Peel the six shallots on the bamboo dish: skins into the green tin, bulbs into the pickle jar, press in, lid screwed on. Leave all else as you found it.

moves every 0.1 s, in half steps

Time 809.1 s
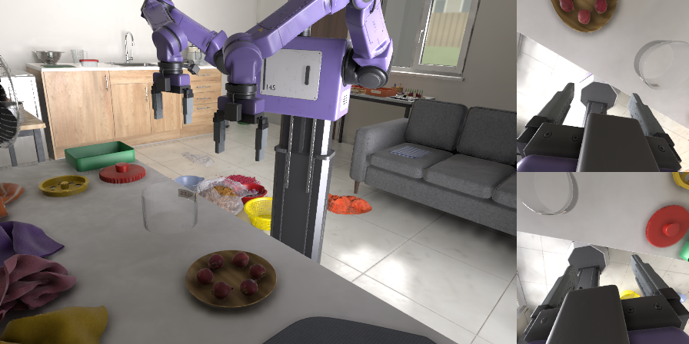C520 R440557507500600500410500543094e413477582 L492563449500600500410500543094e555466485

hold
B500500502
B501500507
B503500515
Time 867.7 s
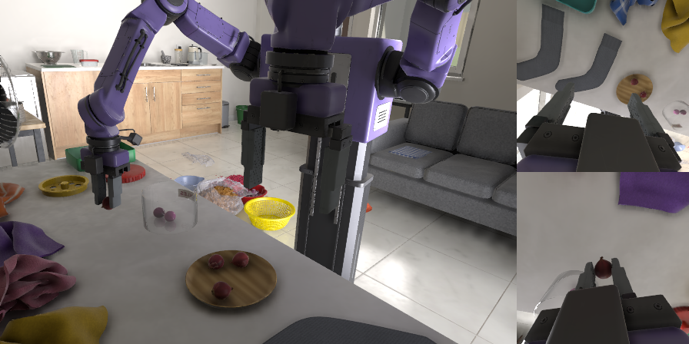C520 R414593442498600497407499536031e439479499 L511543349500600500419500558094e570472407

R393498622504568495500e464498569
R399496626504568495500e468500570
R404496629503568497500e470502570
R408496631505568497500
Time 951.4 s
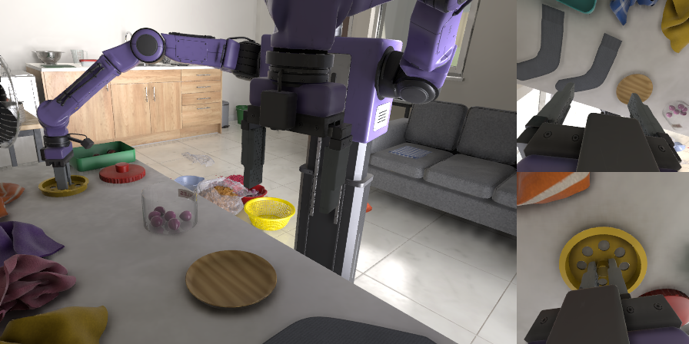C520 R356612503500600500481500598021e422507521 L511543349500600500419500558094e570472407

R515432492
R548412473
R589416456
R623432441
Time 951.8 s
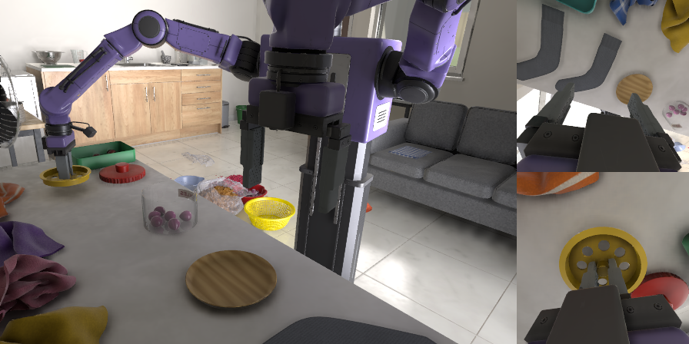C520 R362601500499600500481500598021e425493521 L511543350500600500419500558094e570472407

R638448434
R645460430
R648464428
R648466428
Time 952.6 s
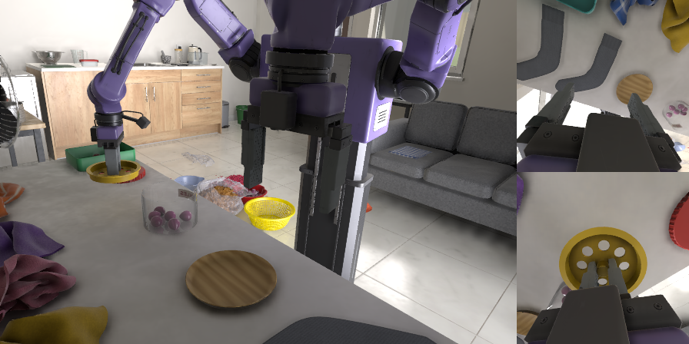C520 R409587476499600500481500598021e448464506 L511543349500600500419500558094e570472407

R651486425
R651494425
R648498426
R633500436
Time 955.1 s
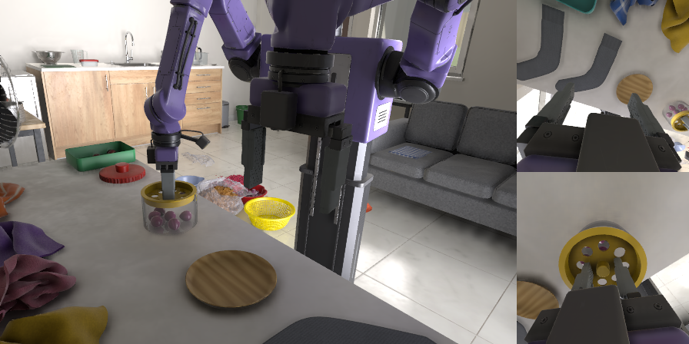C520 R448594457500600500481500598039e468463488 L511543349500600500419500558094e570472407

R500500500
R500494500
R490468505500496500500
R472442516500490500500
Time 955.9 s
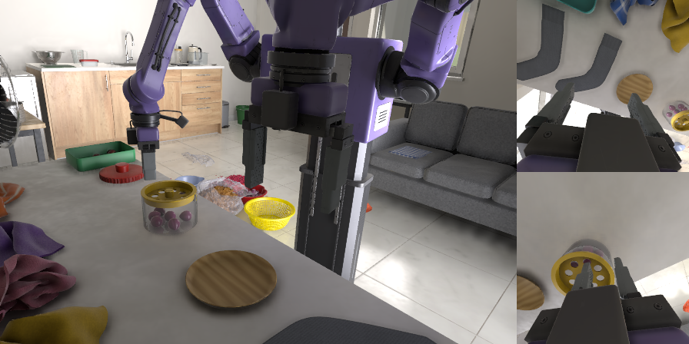C520 R431584467500600500460500592039e460458500 L511543349500600500419500558094e570472407

R364506596500446500500
R373508607502444501500
R384508619502442501500
R394510628501442502500e437528617
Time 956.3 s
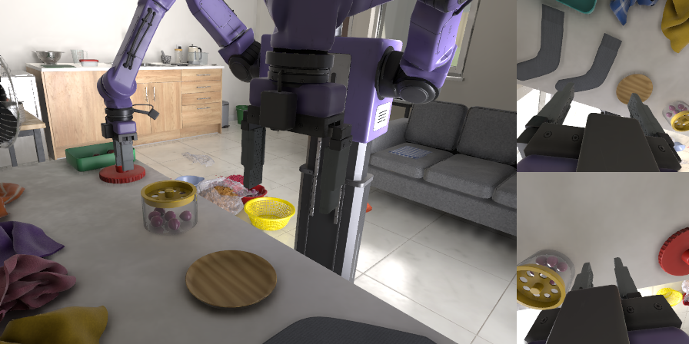C520 R410585484501600500433501574039e446462516 L511543349500600500419500558094e570472407

R406512636501442502500
R416512644499442502500
R429512650502442501500
R440512655502444501500e489522603
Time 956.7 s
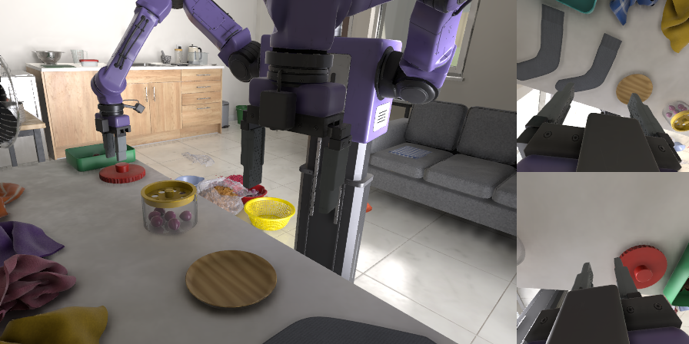C520 R396587508501600499413501549039e439467537 L511543349500600500419500558094e570472407

R452514657502446501500e500514575
R461516653501448502500e503508551
R471532627499458502500e494516525
R480546592501470502500e483524507
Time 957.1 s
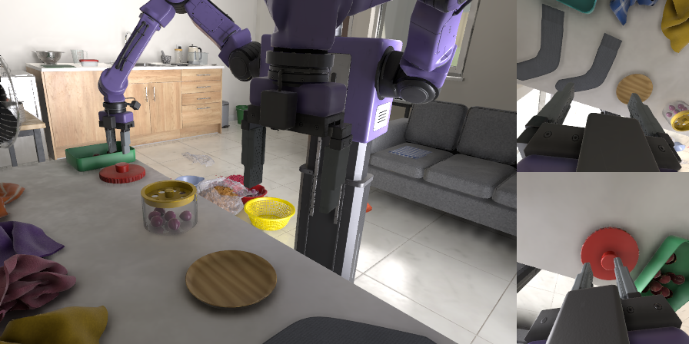C520 R390591531500600499403501523039e438469549 L511543350500600500419500558094e570472407

R488542553e480522496
R493524523502494501500e487514494
hold
hold
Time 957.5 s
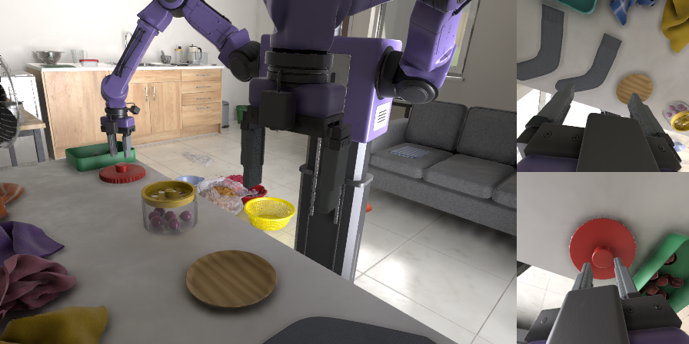C520 R389596536500600500402500518039e436472548 L511543349500600500419500558094e570472407

hold
hold
R500500500500500500517
hold
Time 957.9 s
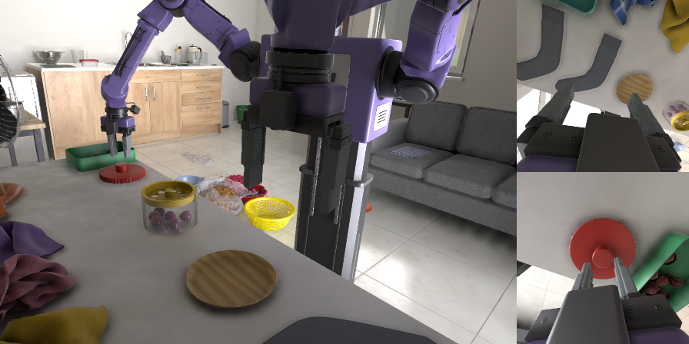C520 R389596536500600500402500519053e436472548 L511543349500600500419500558094e570472407

hold
hold
R502514501
R502538501
R502560501
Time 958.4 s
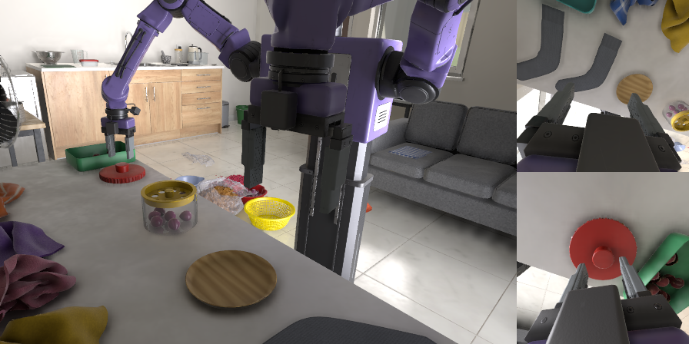C520 R389597536500600500402500518056e435473548 L511543349500600500419500558094e570472407

R499572502
R499560502
R501538502
R502514501
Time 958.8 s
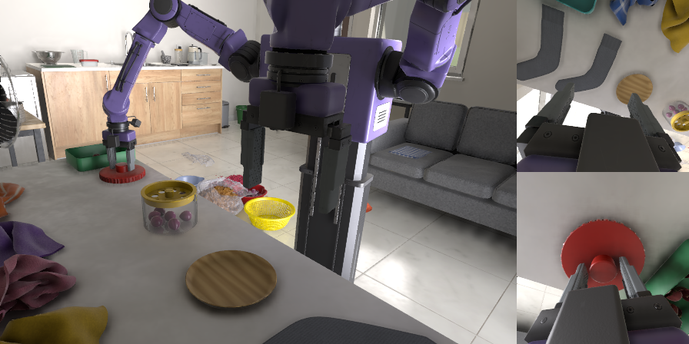C520 R389608536501600500402501518056e430480547 L511543349500600500419500558094e570472407

hold
hold
hold
R500500500500500500495
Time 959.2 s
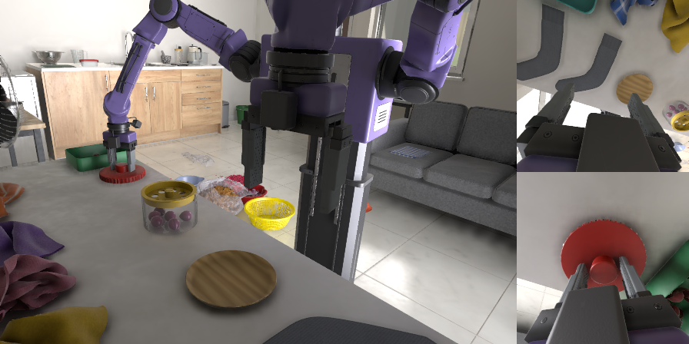C520 R389608536500600500402500518056e430481547 L511543349500600500419500558094e570472407

hold
hold
R500498500500500500495
hold
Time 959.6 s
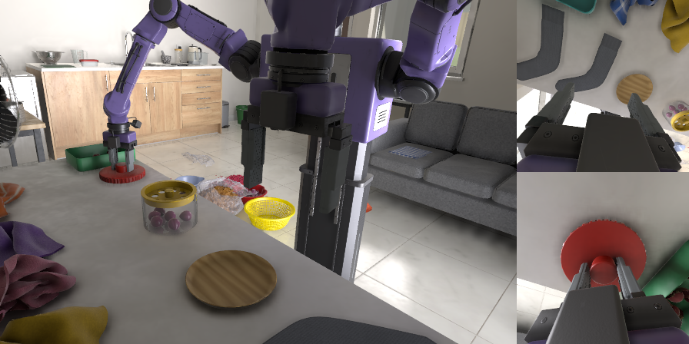C520 R389608536500600500402500519046e430481547 L511543349500600500419500558094e570472407

R500500500500500500495
R500500500
R500500500500500500495
hold
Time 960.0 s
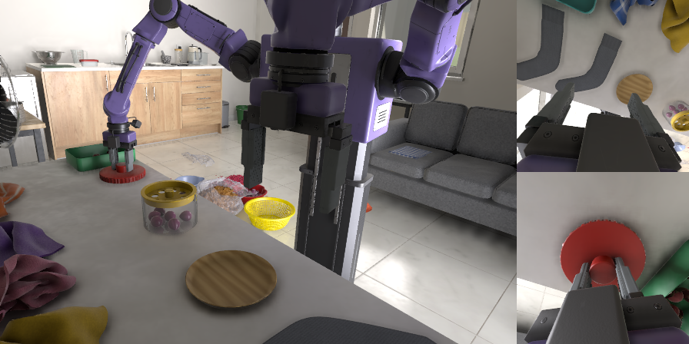C520 R389608536500600500402500519042e430481547 L511543349500600500419500558094e570472407

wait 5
R505468489500486500500 L491488522503510505500
R513438477500470500500 L478482550505520510500
R529424448500432500500 L465498587507536519500
R544432424500400500500 L456530614507546525500
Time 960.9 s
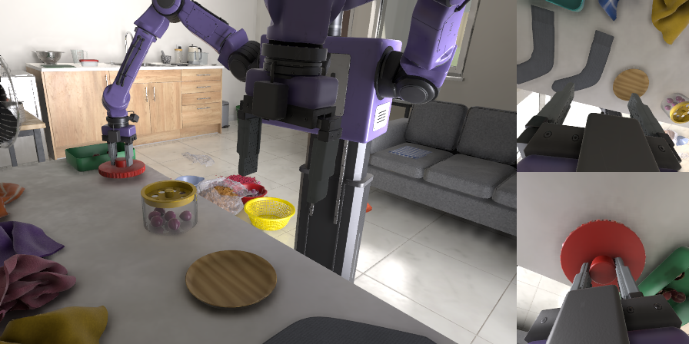C520 R390601533500600500400500503042e434475547 L508541356496600502425495566094e573469408

R555448404500376500500e528456484 L449556631507554531500e551484497
R555458396500366500500 L444566635506556533500e547498489
R556462394500364500500 L443570637504556535500e539508483
R556464394500362500500 L443568639501556536500
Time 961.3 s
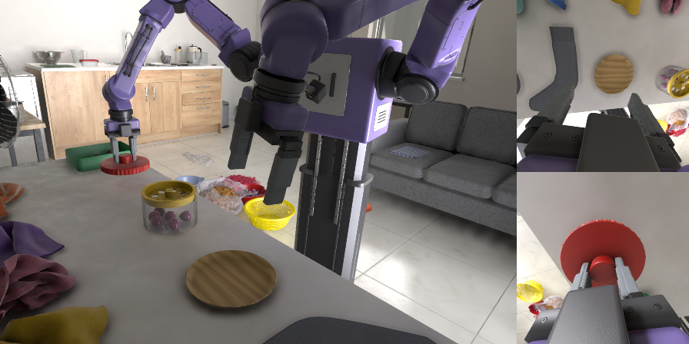C520 R399593516500600500424500436042e438469545 L499551377480598509450482585094e580467408

R557464396500364500500 L444568642499556537500
R557464396498364499500 L444566642498556539500
R558464394498364499500 L444568640496554539500
R558464394499364498500 L443568637494552540500
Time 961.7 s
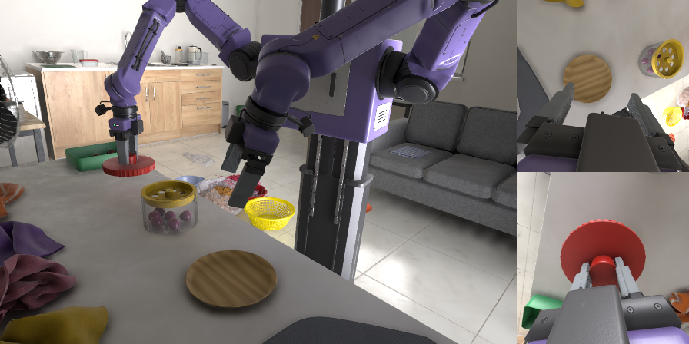C520 R409587499500600500492500400042e438468546 L490562401464592517484476596094e581471404

R558464394500364500500 L443568637491552541500
R557466396500364500500 L444568640489550543500
R557470396498362499500e467542486 L444568640486548544500
R555478396499362498500e461548476 L447570639484546545500
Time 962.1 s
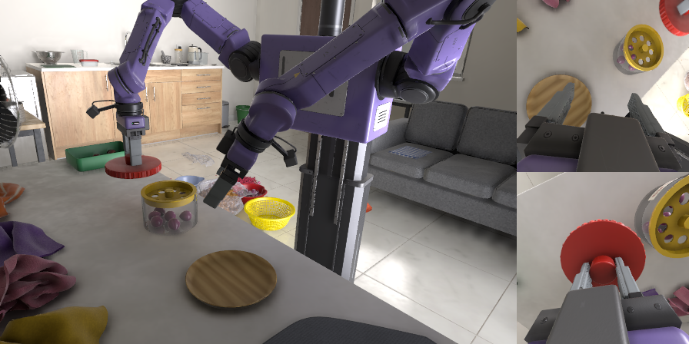C520 R419581482499600501565501424042e435472544 L480573423450583524517482597094e574477402

R555486396499364498500e465546458 L449578633485544543500
R553492397498368499500e473538439 L453590619486538540500
R549496408498382499500 L465614587489528530500
R542498423498402499500 L473628554
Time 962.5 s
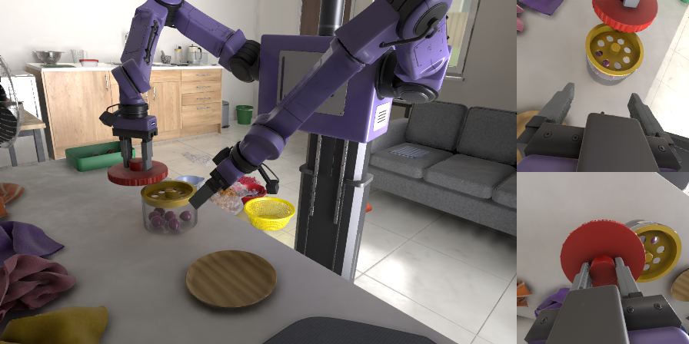C520 R427579465499600501600501490042e430479535 L472588443438573530541497591094e557484406

R530500451498438499500 L467612534
R516500476499468498500 L453578530499502504500
L458540523
hold
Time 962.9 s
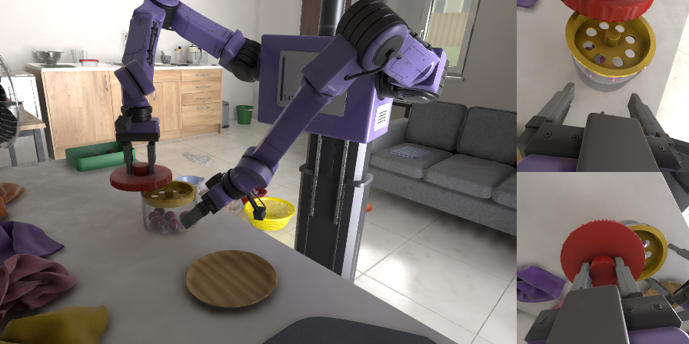C520 R431579459500600500598500518042e429481531 L466603449436571532544500590094e545496410

R500500500500500500500
hold
hold
L499500498
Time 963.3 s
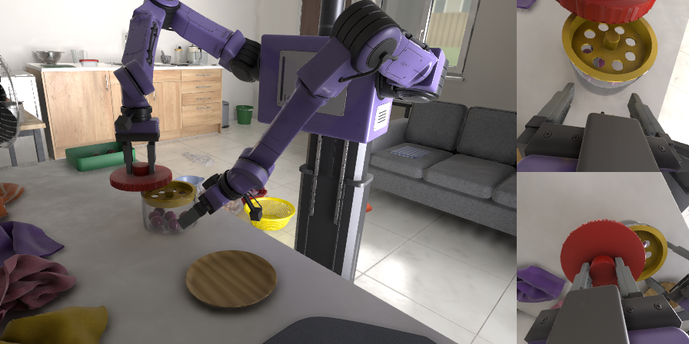C520 R431579458500600500598500518042e429481530 L465603449436570531544500590094e544496411

R512500502
R532504499 L496500501
R556506496 L496500501
R572508491 L496500501
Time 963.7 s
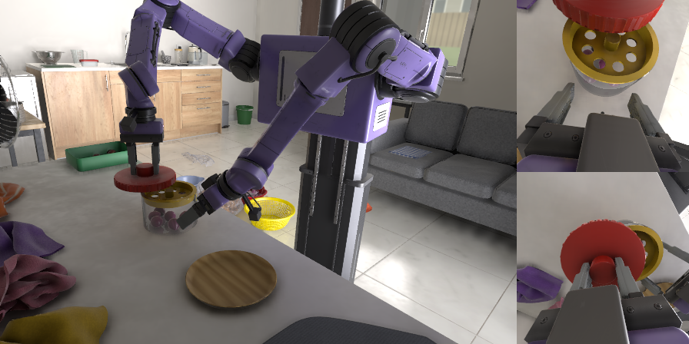C520 R435580458500600500598500518042e429480529 L464603449436571531544500590094e544496411

R574510489 L496500501
R571510493 L495500503
R556510496 L494500505
R534508498 L494500505
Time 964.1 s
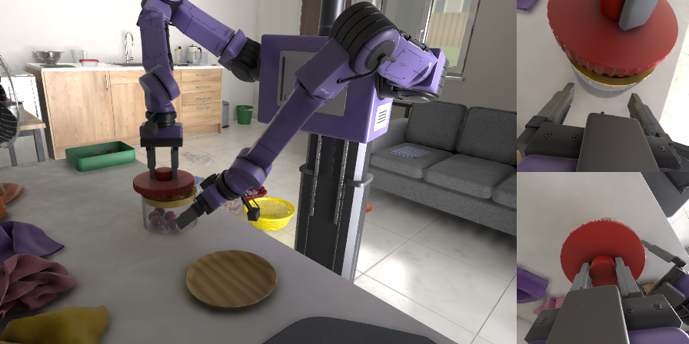C520 R446582457500600500598500518042e432477523 L463603449436570531544500590094e543497411

R515510498 L493500502
R502512499 L493500502
R500514500 L493500502
R500516500 L495500503
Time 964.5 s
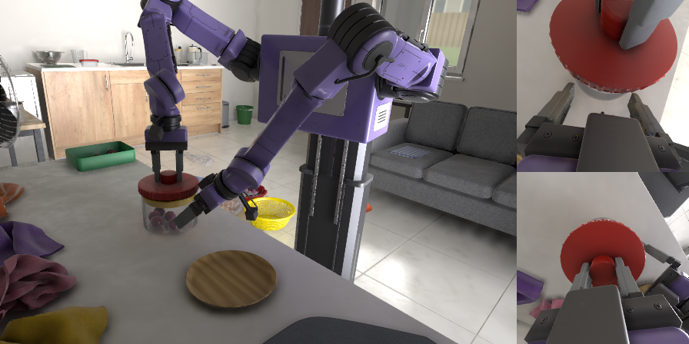C520 R448584457500600500598500518042e432477521 L462603450436571531544500590094e543497411

R500518500 L496500501
R500520500 L496500501
R500516500
R500510500
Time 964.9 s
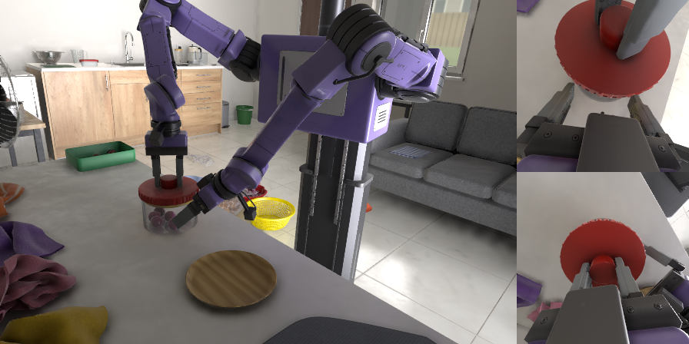C520 R448587457500600500598500518043e431478519 L461603450436571531544500590094e542498412

hold
L500500500
hold
hold
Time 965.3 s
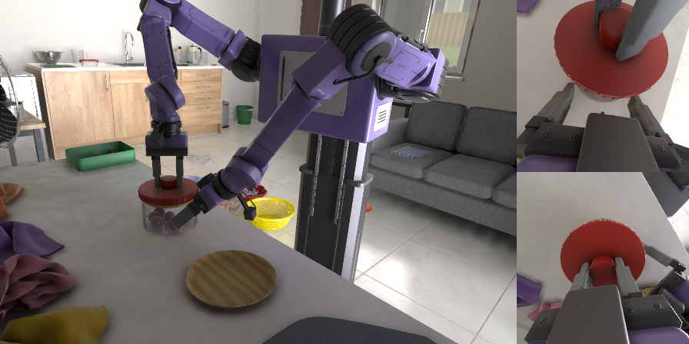C520 R448587457500600500598500518042e431478519 L461603450436571531544500590094e542498412

hold
hold
hold
hold
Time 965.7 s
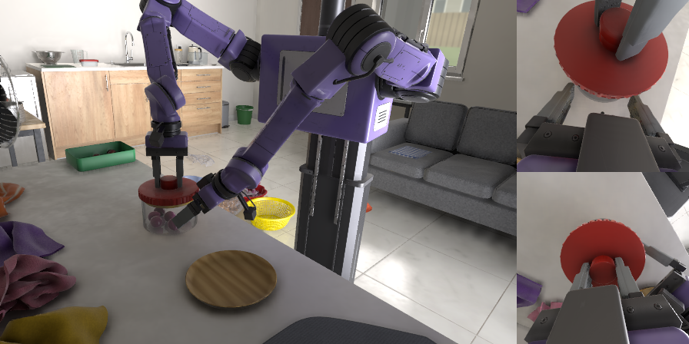C520 R448587457500600500598500518042e431478519 L461603450436571531544500590094e542498412

R500504500500548500500e507492492 L495500503
R500504500500596500500 L493500504
R500506500500634500500 L490500505
R500508500500646500500 L490500505
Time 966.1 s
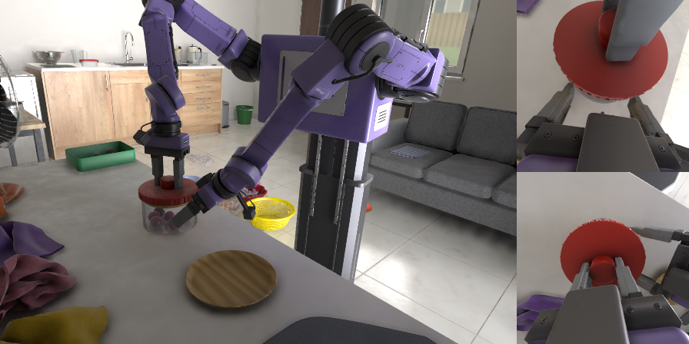C520 R448587457500600500595500468042e434475517 L461603451436571531544500590094e542498412

R500508500501650498500
R502508501501652498500 L488500505500500500500
R503508499501652498500
R503508499500652500500
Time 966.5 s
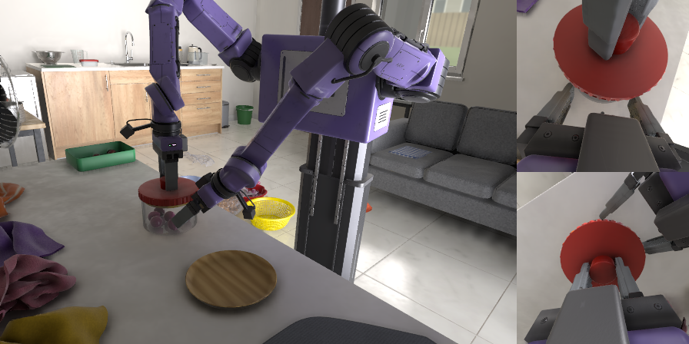C520 R448587457500600500539500408042e442468510 L461603451437571531544500590094e542497413

R503508499500652500500
R503508499500652500500
R502508499501652498500
R502508499501652498500
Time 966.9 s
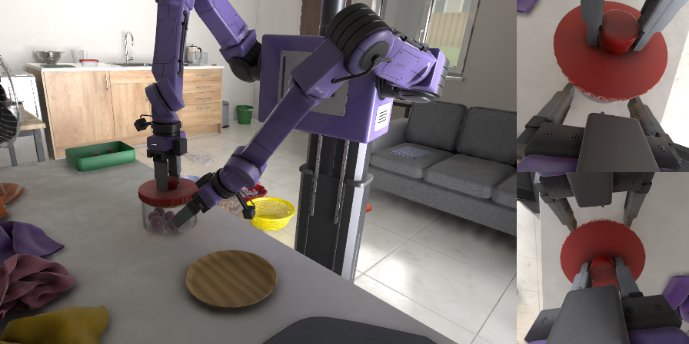C520 R448587457500600500456500410042e453462502 L461603451437571531544500590094e541497413

R502508499500652500500
R502508499500650500500
R502508499500650500500
R502508499498650499500
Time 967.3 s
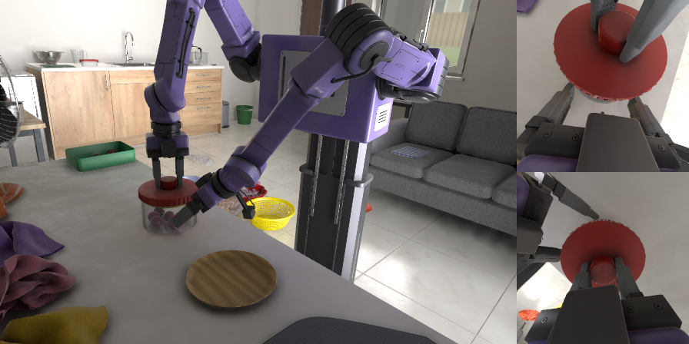C520 R448587457500600500403500474042e463460496 L461603451437571531544500590094e541497413

R502508499498652499500
R502508499498652499500
R502508499500652500500
R502508499501652498500
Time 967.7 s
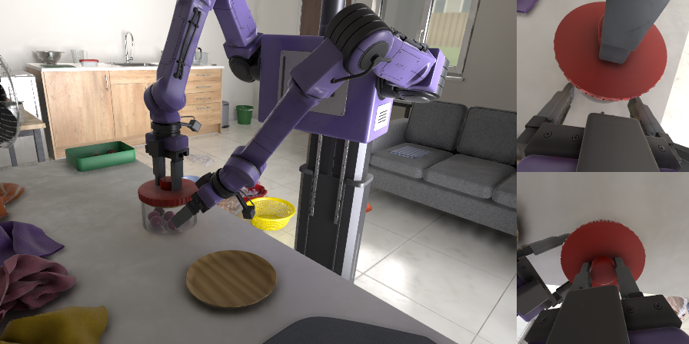C520 R448587457499600500417500556042e471459491 L461603451437571531544500590094e541497413

R502508499501652498500
R502508499500650500500
R502508499500650500500e532510476
R503508497500646500500e514506488
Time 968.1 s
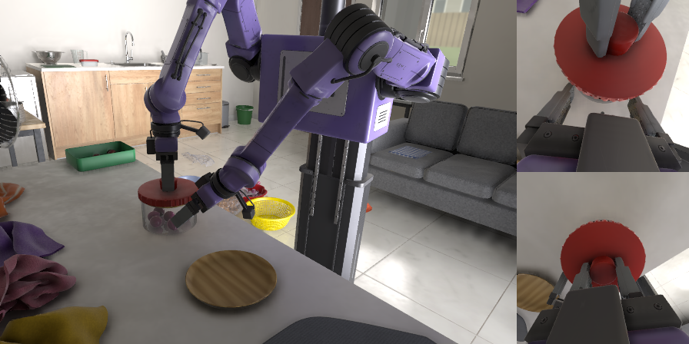C520 R448588457499600500488500599042e479461486 L461603451437571531544500590094e541497413

R503508497498624499500e502504494
R503506497499592498500e497502497 L493500504
R503504497499552498500e493500502 L498500501
R503502497 L502500499
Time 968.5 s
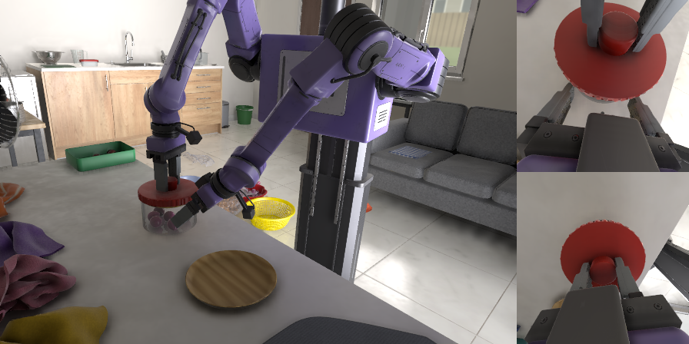C520 R448588457500600500537500593042e480461486 L461603451437571531544500590094e541497413

R503500497
L504500499
hold
hold
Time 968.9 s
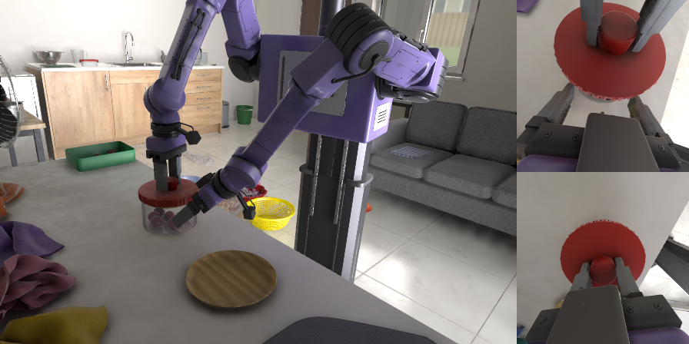C520 R448588457500600500538500592042e479461486 L461603451437571531544500590094e542497412

hold
hold
R500502500500540500500e506502495 L496500501
R500504500500578500500e504504495 L493500502
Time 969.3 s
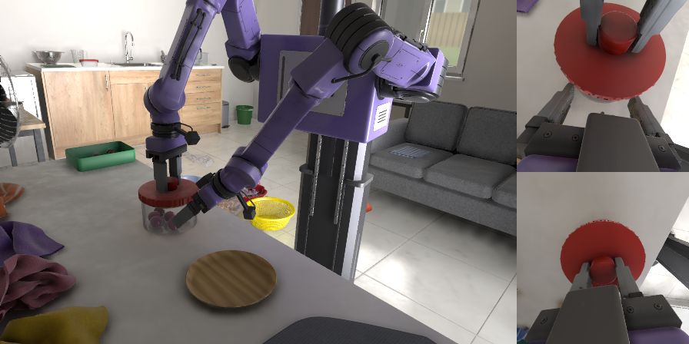C520 R448588457500600500547500588042e480461486 L461603450436571531544500590094e542497412

R500506500500610500500e502504494 L490500505
R501508498500622500500e497504497 L490500505
R501508498500624500500e497504497
R503508499500626500500e499504496 L490500505
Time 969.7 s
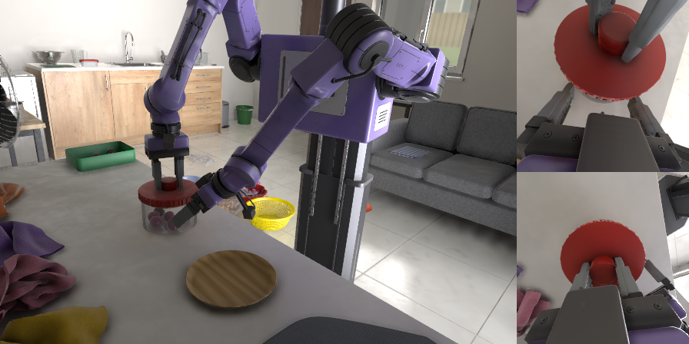C520 R448588457500600500592500540042e480461485 L461603450437571531544500590094e541497413

R503508499500624500500e504504493
R503508499500626500500e511506491
R503508499500624500500e512506489
R503508499500622500500e511506491
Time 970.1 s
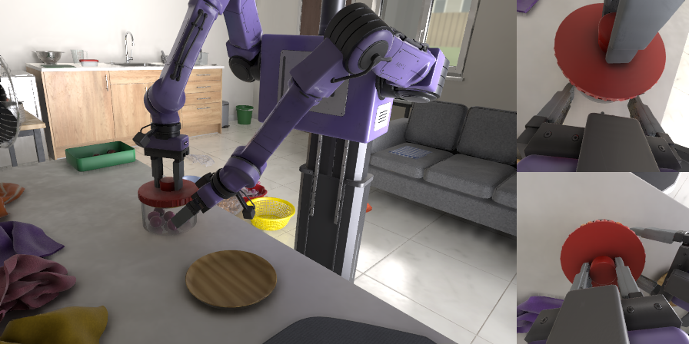C520 R448588457500600500595500470042e481461485 L461603451437571531544500590094e541497413

R502508499500600500500e506506494
R502508499500574500500e506506494
R502504499500542500500 L497500503
R502502499 L502500501
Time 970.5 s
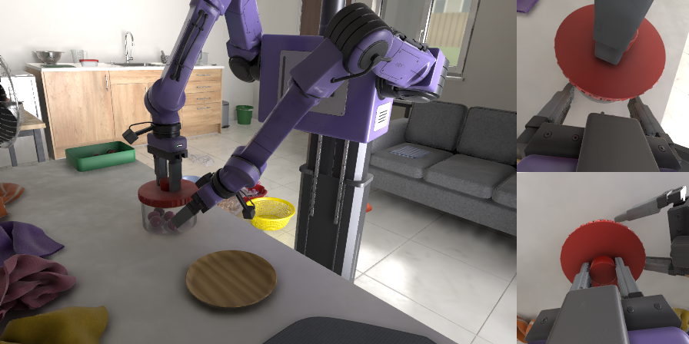C520 R448588457500600500576500435042e482462484 L461603451437571531544500590094e541497413

L502500499
hold
hold
hold
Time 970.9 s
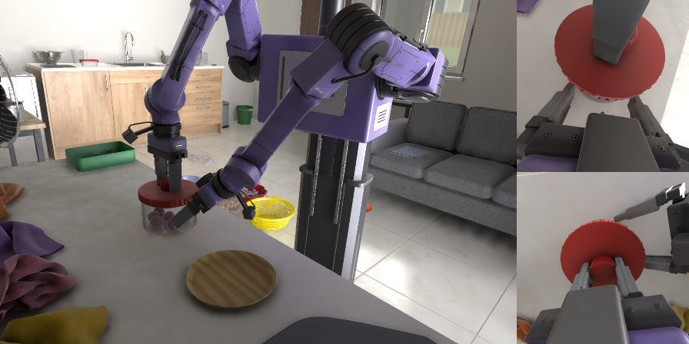C520 R448588457500600500575500434042e483462484 L461603451437571531544500590094e542497412

R502502501500456500511
R502500501500412500500
R502500501500376500500
R500500500500364500500
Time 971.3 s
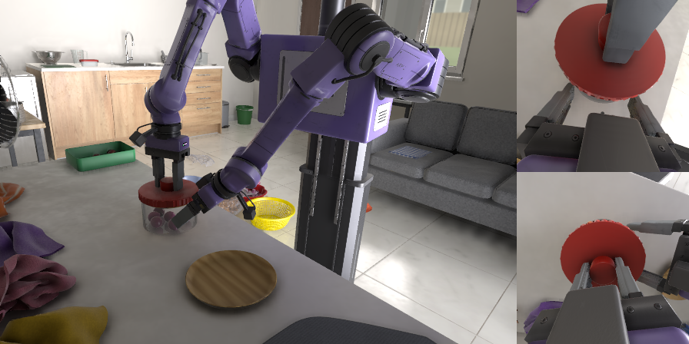C520 R448588457500600500597500475045e479461486 L461603450436571531544500590094e542497412

R500500500500360500500
R500500500500360500500e445494529
R500500500500362500500
R500500500500362500500
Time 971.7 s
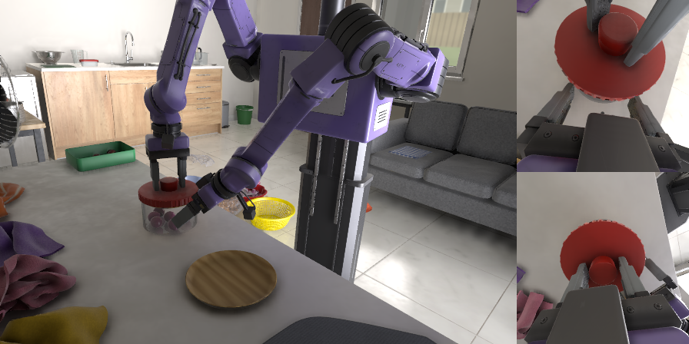C520 R448588457500600500585500552053e471460490 L461603450436571531544500590094e542497412

R500500500500362500500
R500500500500362500500
R500500500500362500500e448506534
R500500500500364500500
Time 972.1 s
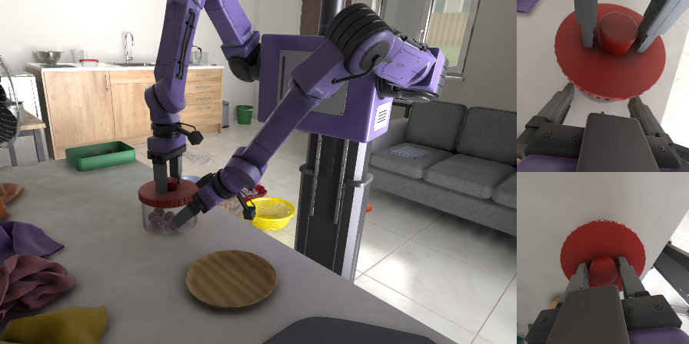C520 R448588457500600500523500597053e463460495 L461603450436571531544500590094e542497412

R500500500500362500500
R500500500500362500500
R500500500500362500500e440518538
R500500500500364500500
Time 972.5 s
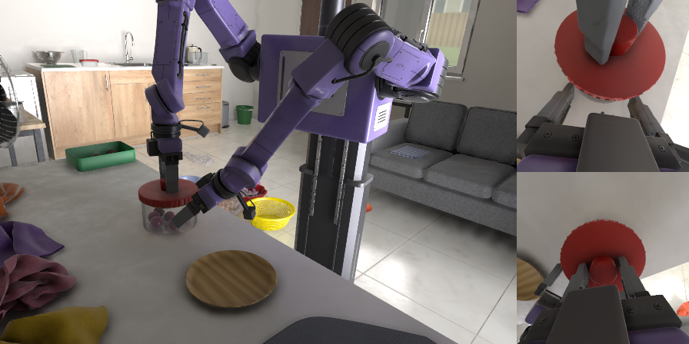C520 R448588457500600500447500585053e454462501 L461603450436571531544500590094e542497412

R500500500500364500500
R500500500500370500500e444530539
R500500500500406500500
hold
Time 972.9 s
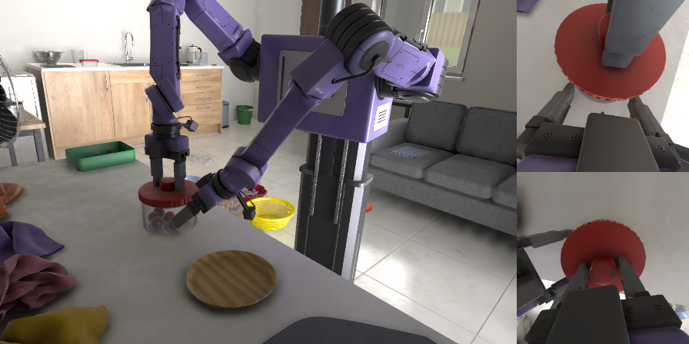C520 R448588457500600500406501533053e445466508 L461603450436571531544500590094e542497412

R500500500499482502500
hold
hold
hold
